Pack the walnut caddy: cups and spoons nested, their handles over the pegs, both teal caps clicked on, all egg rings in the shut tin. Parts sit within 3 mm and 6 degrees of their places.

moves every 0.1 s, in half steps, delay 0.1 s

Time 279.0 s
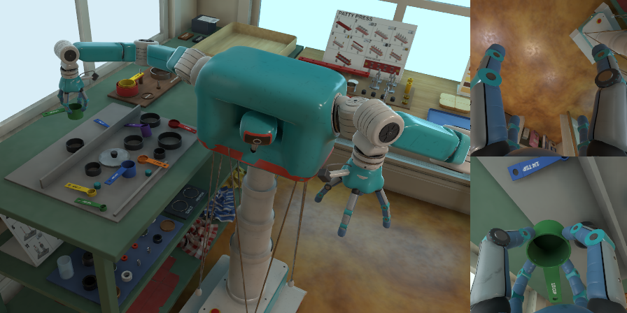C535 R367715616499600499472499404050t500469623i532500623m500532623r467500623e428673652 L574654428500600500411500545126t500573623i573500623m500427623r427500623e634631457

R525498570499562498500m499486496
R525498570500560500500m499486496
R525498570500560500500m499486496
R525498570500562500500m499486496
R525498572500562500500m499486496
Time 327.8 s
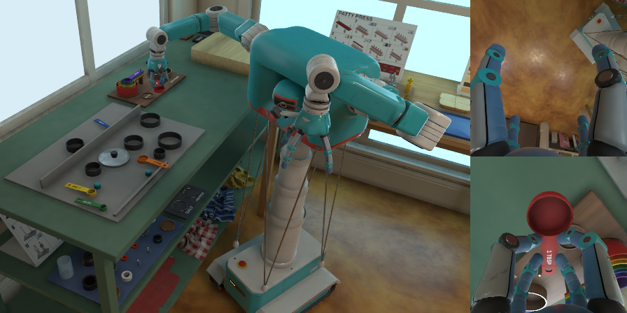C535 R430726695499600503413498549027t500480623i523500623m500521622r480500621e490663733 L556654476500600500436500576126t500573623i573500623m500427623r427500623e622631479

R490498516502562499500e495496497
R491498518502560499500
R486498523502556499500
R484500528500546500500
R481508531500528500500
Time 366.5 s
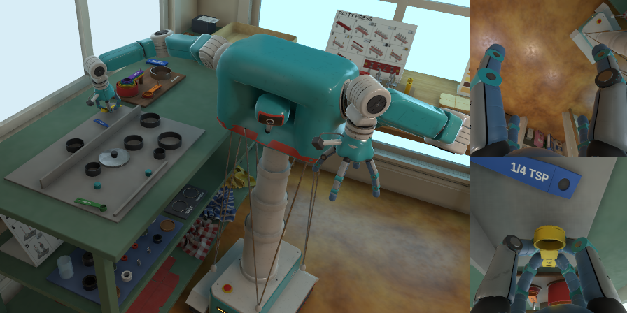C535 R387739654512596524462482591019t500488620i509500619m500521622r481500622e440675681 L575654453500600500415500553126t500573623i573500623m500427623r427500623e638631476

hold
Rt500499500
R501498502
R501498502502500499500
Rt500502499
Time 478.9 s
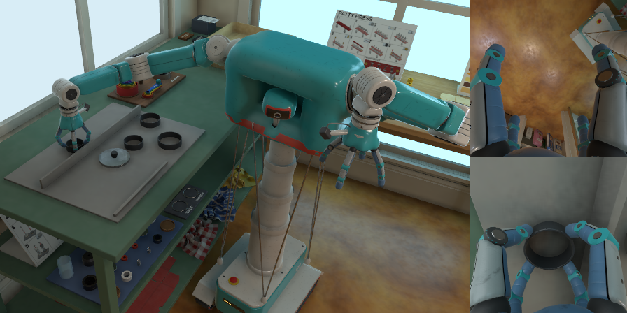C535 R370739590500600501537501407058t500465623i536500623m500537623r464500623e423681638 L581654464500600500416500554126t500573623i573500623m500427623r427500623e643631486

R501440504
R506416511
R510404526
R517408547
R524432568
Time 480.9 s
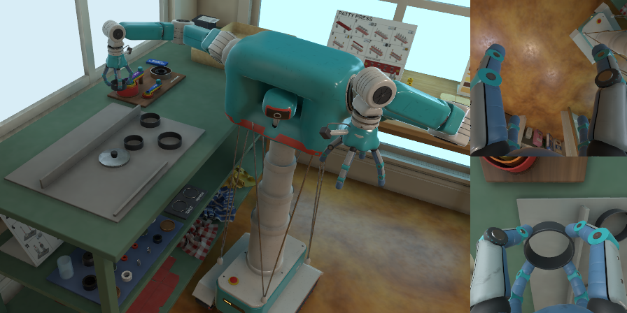C535 R396712665500600500537500407058t500465623i536500623m500536623r465500623e458669702 L581654464500600500416500554126t500573623i573500623m500427623r427500623e643631486

R534498600
R536498600
R536498598
R534498600
R534498600
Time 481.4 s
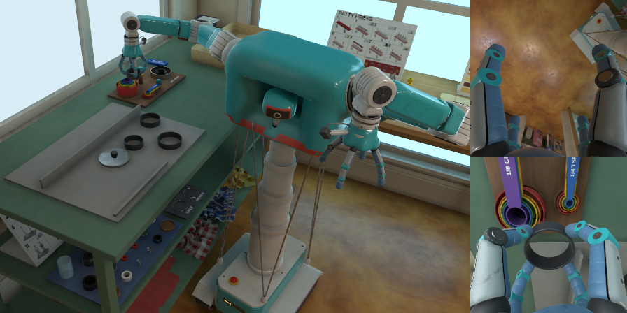C535 R406712693500600500537500407058t500465623i536500623m500536623r465500623e475670711 L581654464500600500416500554126t500573623i573500623m500427623r427500623e643631486

R535498602
R535498602e535516505
R535498602e530518503
R534500598
R536502600
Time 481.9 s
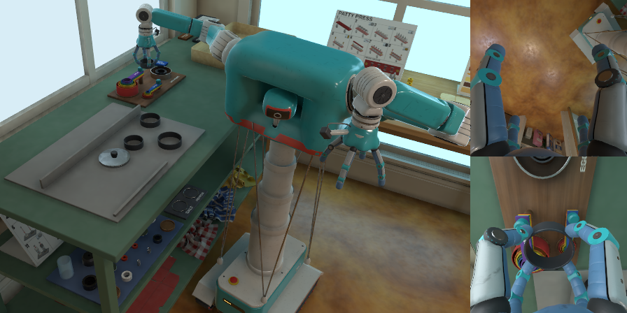C535 R416712721500600500537500407058t500465623i536500623m500536623r465500623e486671714 L581654464500600500416500554126t500573623i573500623m500427623r427500623e643632486

R534508600501500502500e515500501
R531526591e501518497
R523552572e498528492
R516562549
R507554523
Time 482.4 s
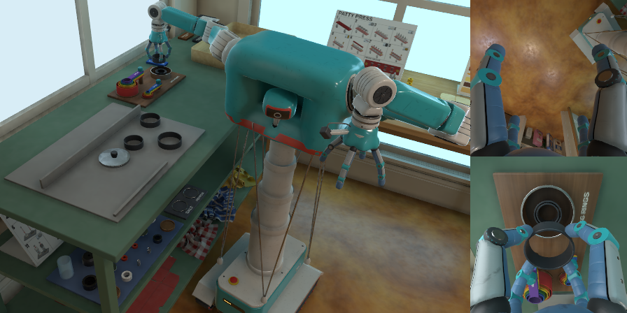C535 R424719746500600500537500407058t500465623i536500623m500536623r465500623e489673714 L581654464500600500416500554126t500573623i573500623m500427623r427500623e643631486

R502536508
R501514502
hold
hold
R500510500
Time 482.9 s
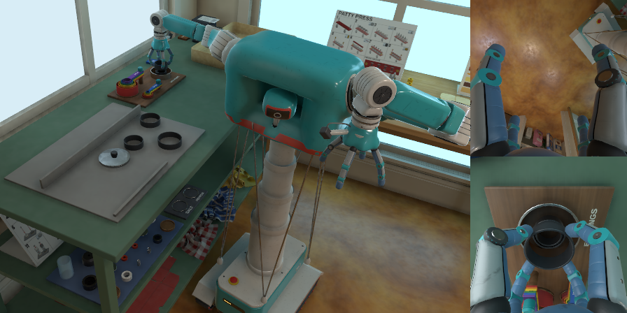C535 R425727749500600500537501407058t500465623i536500623m500536623r465500623e488677713 L581654464500600500416500554126t500573623i573500623m500427623r427500623e644631486

R500522500502500499500i485501496m501485496r513501497
R498526501i485501496m501485496r513501497
R498522501i485501496m501485496r513501497
R500518500i486501496m501485496r513501497
R502516499i486501496m501486496r513501497
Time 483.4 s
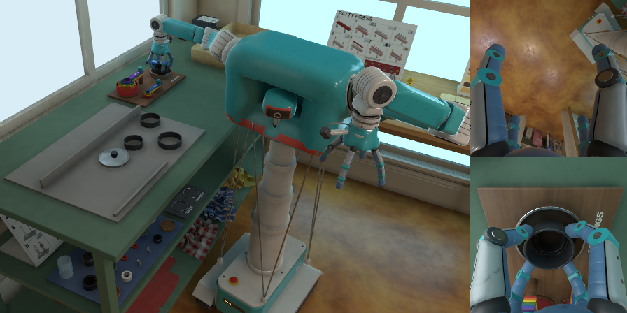C535 R425732749500600501537501407058t500465623i536500623m500536623r465500623e488679712 L581654464500600500416500554126t500573623i573500623m500427623r427500623e644631486

R501510502i486501496m501486496r513501497
R501502502i486501497m501486497r513501497
Ri486501497m501485497r513501497
Ri486501497m501485497r513501497
Rt500507498i489501498m501489498r510501498
Rt500502499i496500499m500496499r503500499
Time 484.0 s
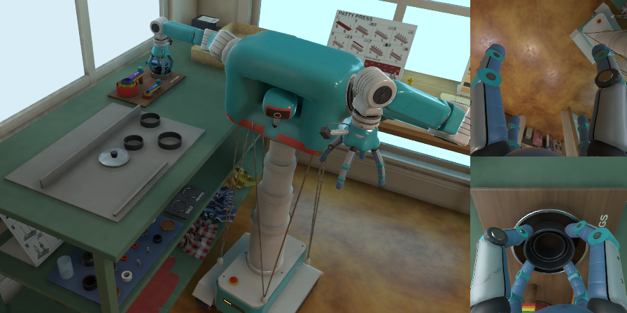C535 R425735749500600501537501407058t500465623i536500623m500537623r465500623e488680712 L581654464500600500416500554126t500573623i573500623m500427623r427500623e644631486

Rt500499500i501500500m500501500r499500500
Rt500498500i502500500m500502500r498500500
Rt500497500i503500500m500503500r497500500
Rt500497500i503500500m500503500r497500500
Rm500503500r497500500
Rt500498500m500501500
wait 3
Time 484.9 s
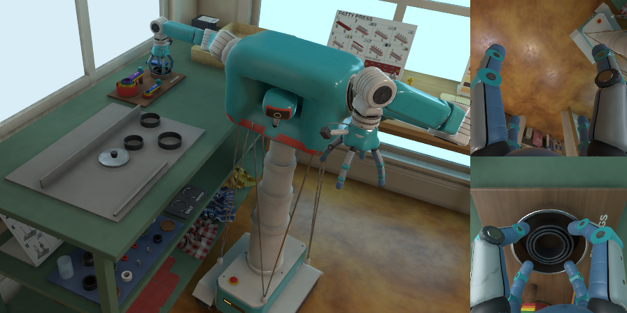C535 R425735749500600501537501407068t500460623i541500623m500541623r460500623e488680712 L581654464500600500416500554126t500573623i573500623m500427623r427500623e644631486

R500478500t500492500i508500500m500507500r492500500
R499454498
R501430489m500507500
R500418475499500498500i503500500
R500424448
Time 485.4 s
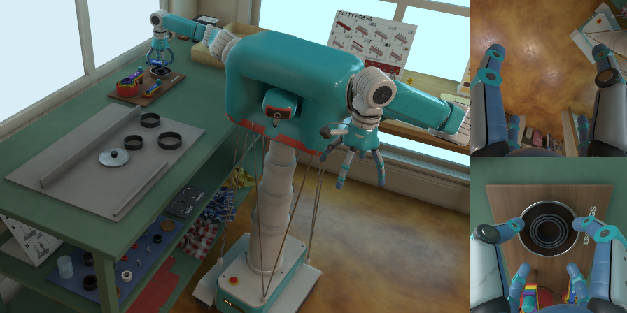C535 R425724748500600501537501407082t500452623i548500623m500547623r453500623e489676713 L581654464500600500416500554126t500573623i573500623m500427623r427500623e643631486

R498442423
R500468408
R498488398
R498498396
R496500396e497532490
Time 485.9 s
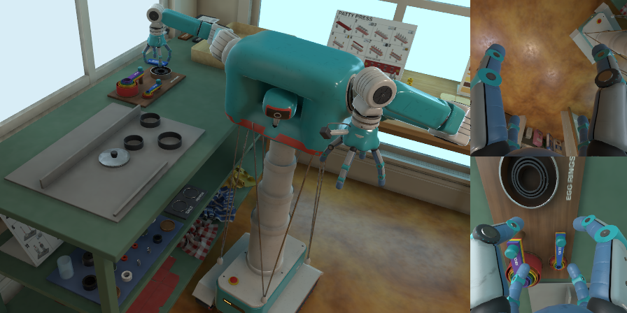C535 R425713724500600502537501407083t500452623i548500623m500548623r452500623e494675714 L581654464500600500416500554126t500573623i573500623m500427623r427500623e643631486

R498500396
R498498396
R498498396
R496498396e471504495
R496498396e466488498
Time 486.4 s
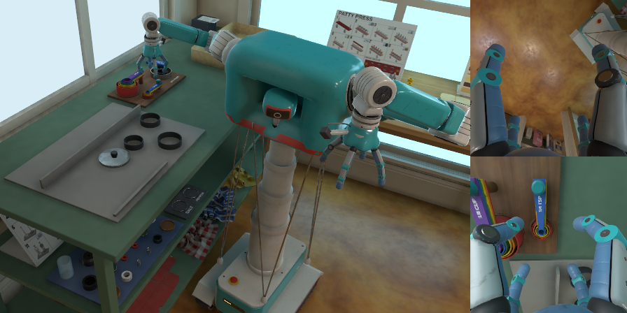C535 R424714695500600502537501407083t500452623i548500623m500548623r452500623e492682712 L581654464500600500416500554126t500573623i573500623m500427623r427500623e644631486

R498498396
R498498396e451490493
R496498396e445480492
R497498398e436486483
R498498398e431494476
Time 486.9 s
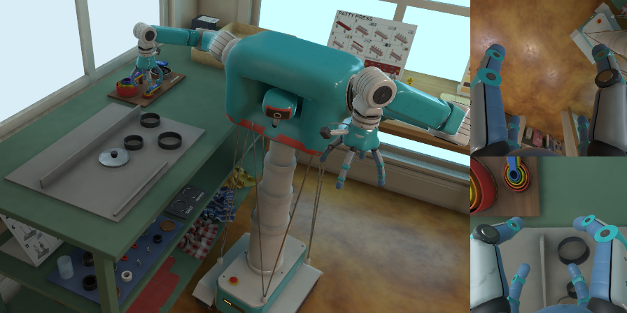C535 R423714666500600502537501407083t500452623i548500623m500548623r452500623e479678710 L581654464500600500416500554126t500573623i573500623m500427623r427500623e643631486

R498498396e425472476
R498498396e418464468
R498498396e417474457
R497498398
R497498398
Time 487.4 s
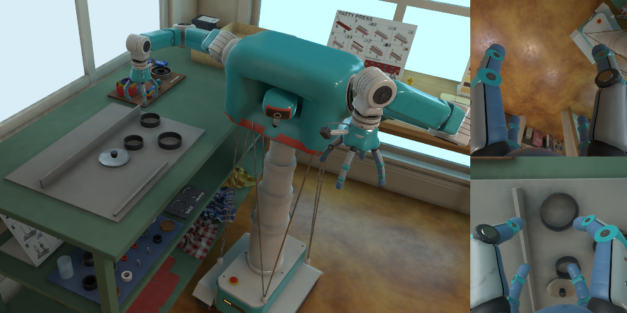C535 R423714637500600501537501407083t500452623i548500623m500548623r452500623e458672701 L581654464500600500416500554126t500573623i573500623m500427623r427500623e644631486

R498498396
R498500396e424472426
R497508398497498499500e431470422
R496528411e444482425
R498544427498500501500
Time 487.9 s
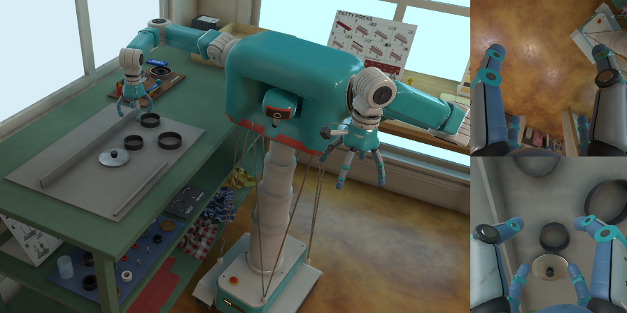C535 R422716609500600501537501407083t500452623i548500623m500548623r452500623e436663682 L581654464500600500416500554126t500573623i573500623m500427623r427500623e644631486

R500550454
R500544481
R501524497
hold
hold
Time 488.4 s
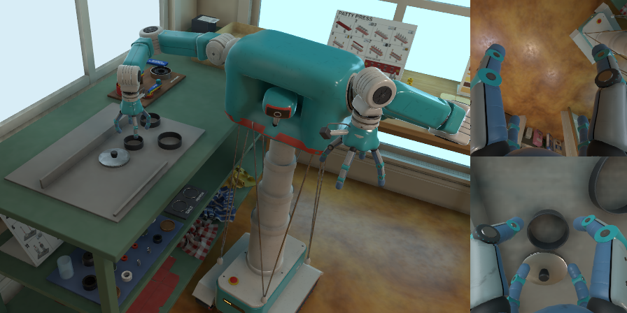C535 R422726601500600501537501407083t500452623i548500623m500548623r452500623e431668672 L581654464500600500416500554126t500573623i573500623m500427623r427500623e644631486

hold
R500518500
R497538499
R497544499498500501500
R499538498
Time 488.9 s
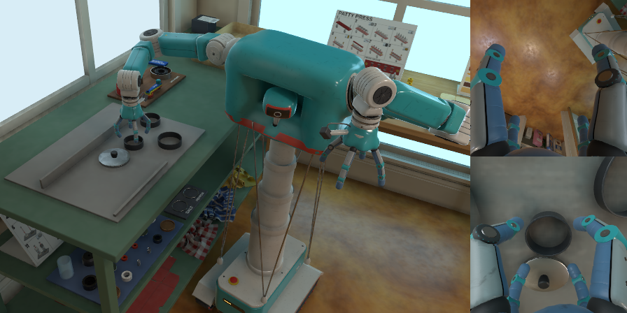C535 R421732600500600500537500407083t500452623i548500623m500548623r452500623e431671672 L581654464500600500416500554126t500573623i573500623m500427623r427500623e644631486

R500530500
R500524500
R501512502
hold
hold
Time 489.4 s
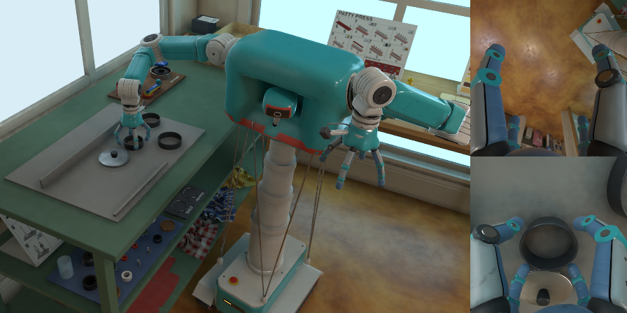C535 R421739600500600500537500407083t500452623i548500623m500548623r452500623e432676671 L581654464500600500416500554126t500573623i573500623m500427623r427500623e644631486

R502498499
Rt500504500i496500500m500496500r504500500
Rt500505500i495500500m500495500r505500500
Rt500505500r505500500
Rt500505500i495500500m500495500r505500500
Rt500505500i495500500m500495500r505500500
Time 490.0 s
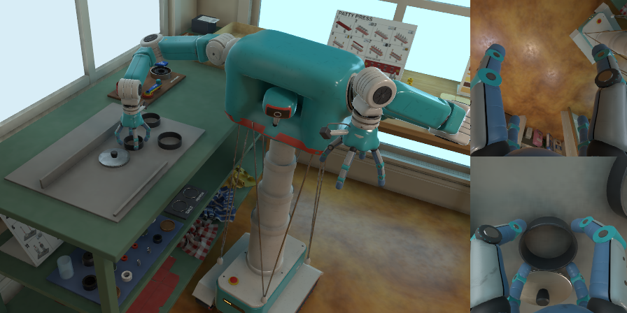C535 R421739600500600500537500407075t500456623i544500623m500544623r456500623e432676671 L581654464500600500416500554126t500573623i573500623m500427623r427500623e644631486

Rt500505500i495500500m500495500r505500500
Rt500501500i499500500m500499500r501500500
Rt500504499i494500499m500494499r506500499
Rt500508499i488500498m500488498r511500498
Rt500510498i485500497m500485497r515500497
R501494502
R501476502
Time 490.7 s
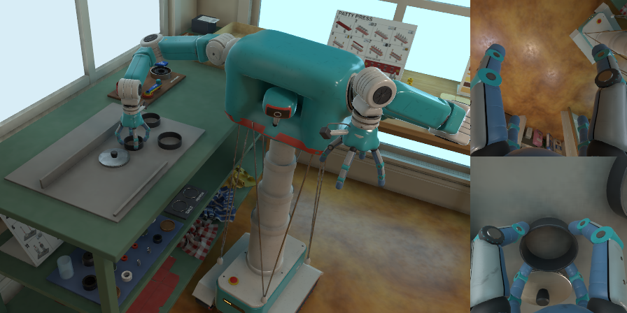C535 R421739600500600500537500407068t500460623i541500623m500541623r459500623e432676671 L581654464500600500416500554126t500573623i573500623m500427623r427500623e644631486

R501454504
R501430510
R501412523
R501416544e517434539
R504430564e533458557 Le500500500
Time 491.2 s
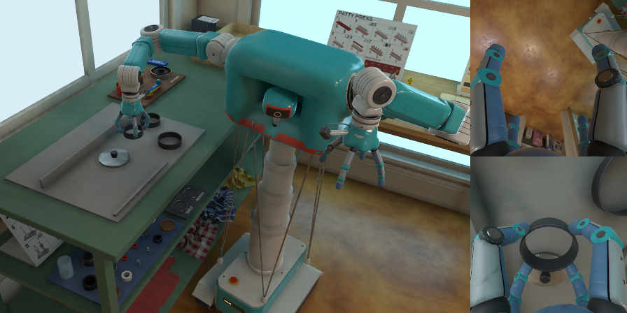C535 R421724602499600500537500407068t500460623i541500623m500541623r460500623e431665674 L581654464500600500416500554126t500573623i573500623m500427623r427500623e644631486

R504456585e554502575
R504480597
R503492606
R504498610
R504498610
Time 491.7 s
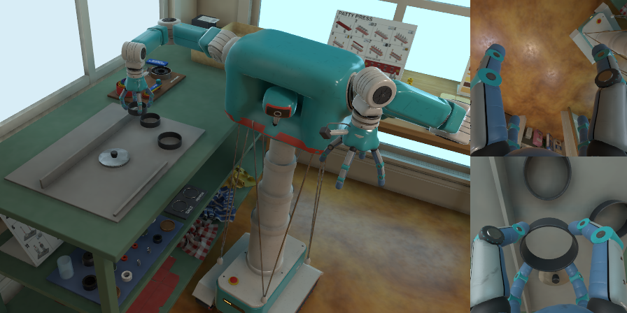C535 R422714625500600499537499407068t500460623i541500623m500541623r460500623e447666694 L581654464500600500416500554126t500573623i573500623m500427623r427500623e644630486

R503498608
R503498606
R503500606
R505500606
R505498606
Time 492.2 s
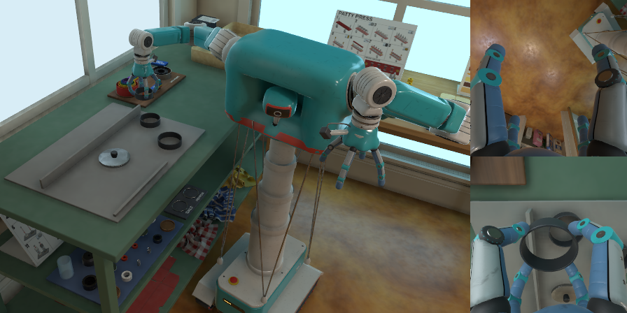C535 R423714655500600499537500407068t500460623i541500623m500541623r460500623e471672708 L581654464500600500416500554126t500573623i573500623m500427623r427500623e644630486

R503498606
R503498606e561510514
R503498608e552522506
R503498606e548516506
R505498606e538496507
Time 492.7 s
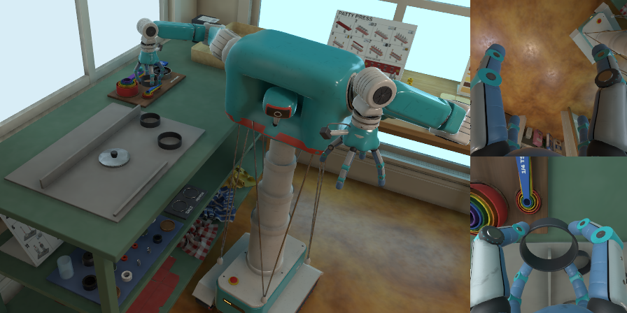C535 R424714684500600499537500407068t500460623i541500623m500541623r460500623e489674713 L581654464500600500416500554126t500573623i573500623m500427623r427500623e644631486

R505498608e532490507
R503498606501500502500e519506500
R503498606e512510498
R503498606e503496501
R503498606
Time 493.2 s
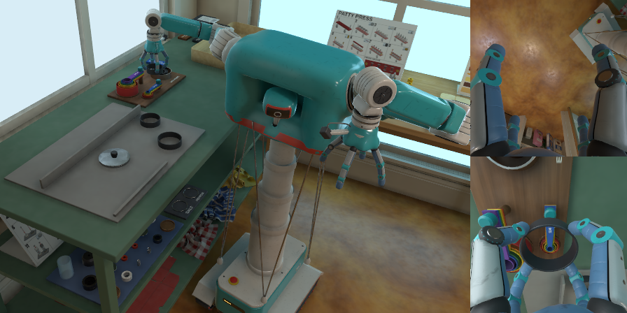C535 R424714714499600499537499407068t500460623i541500623m500541623r460500623e496674714 L581654464500600500416500554126t500573623i573500623m500427623r427500623e644631486

R503500606
R502506604e476502497
R501526594e470516493
R502546579
R501552550
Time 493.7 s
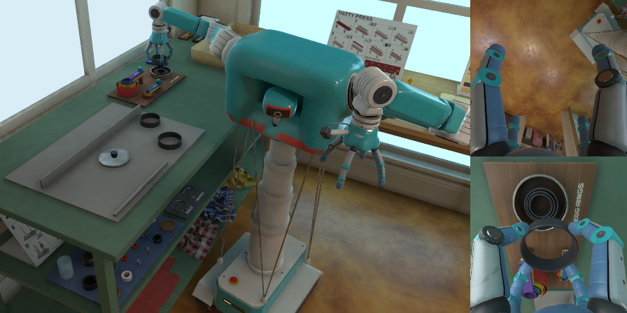C535 R425717742500600499537499407068t500460623i541500623m500541623r460500623e491673714 L581654464500600500416500554126t500573623i573500623m500427623r427500623e644631486

R500546521
R499528504
hold
hold
hold
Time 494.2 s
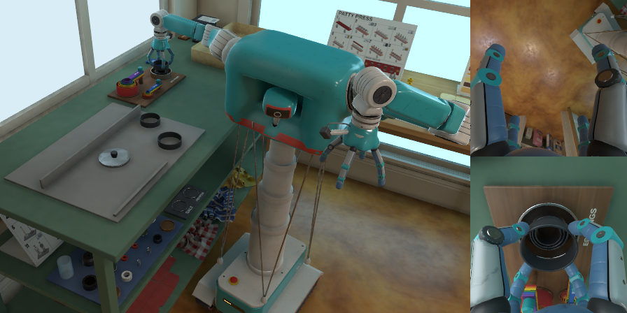C535 R426727749500600500537500407068t500460623i541500623m500541623r460500623e488676713 L581654464500600500416500554126t500573623i573500623m500427623r427500623e644631486

R498508501
R499520503501500497500
R499522503
R500518500
R502518499
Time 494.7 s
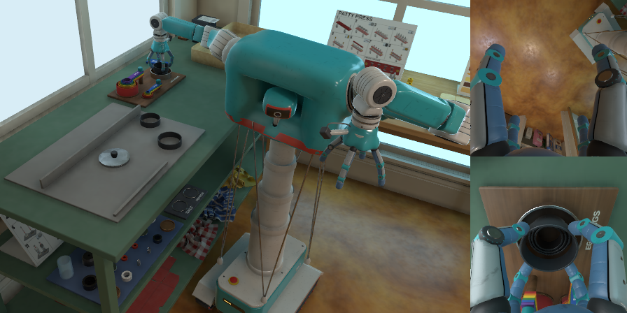C535 R425730749501600500537500407068t500460623i541500623m500541623r460500623e487677712 L581654464500600500416500554126t500573623i573500623m500427623r427500623e644631486

R500516500
hold
R500500500
hold
hold
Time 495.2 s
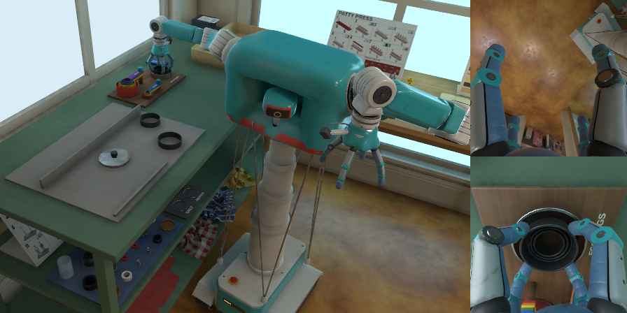C535 R425734749501600501537500407068t500460623i541500623m500541623r460500623e487679712 L581654464500600500416500554126t500573623i573500623m500427623r427500623e644631486

Rt500507499i489500499m500489499r510500499
Rt500502500i496500500m500496500r504500500
Rt500499500i501500500m500501500r499500500
Rt500498500i502500500m500502500r498500500
Rt500497500i503500500m500503500r497500500
Rt500497500i503500500m500503500r497500500
Rt500497500
hold
Rt500497500
hold
Rt500497500m500502500
hold
Rt500496500
R501496502t500493500i503500500m500505500r496500500
R500480500t500483499i512500500m500516499r488500500
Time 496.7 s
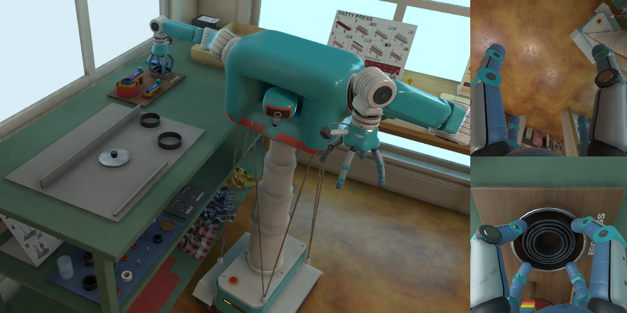C535 R426734749501600500537500407075t500456623i545500623m500544623r456500623e487679712 L581654464500600500416500554126t500573623i573500623m500427623r427500623e644631486

R499458498t500485500i512500500r487500500
R501432489t500492500m500509500
R502418474t500499500
R491428452t500502500
R478448431
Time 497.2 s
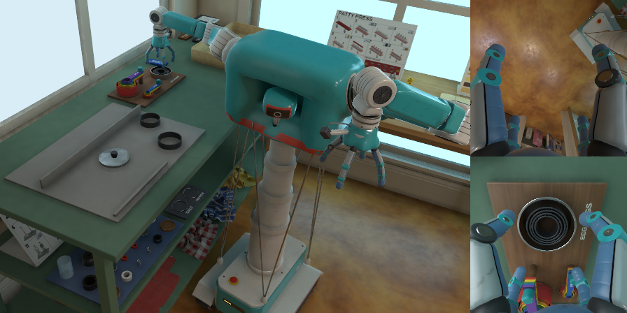C535 R426721747501600501537501407105t500441623i557500623m500559623r443500623e490673714 L581654464500600500416500554126t500573623i573500623m500427623r427500623e644631486

R467472416i501500500
R462488409
R469496405e482526489
R476498400
R482500399
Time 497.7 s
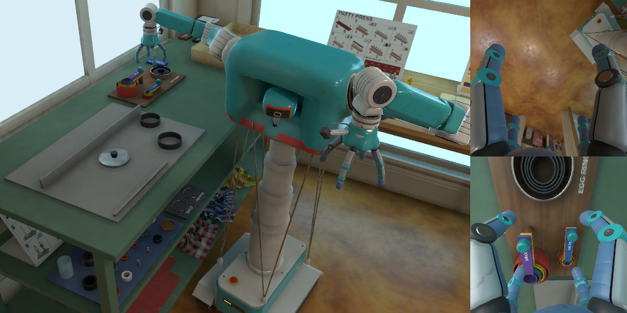C535 R418713724500600501537501407103t500442623i558500623m500558623r442500623e487675713 L581654464500600500416500554126t500573623i573500623m500427623r427500623e644631486

R486498397
R490498398
R492498397
R497498398e475496495
R500498397e474486498
